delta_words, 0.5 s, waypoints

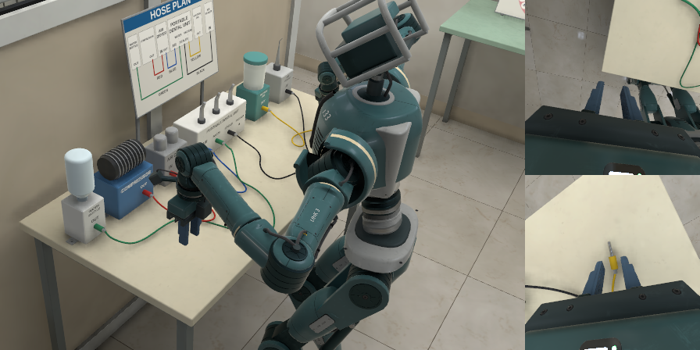R 347 1135 2000, 26 94 23, 64 1 -77, 30. L -88 952 1103, -3 100 3, 53 -1 85, 31. Base. Camera 1977, 5 57 82, 100 -8 0

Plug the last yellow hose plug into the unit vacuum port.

R down 26 away 1 tipaway 0
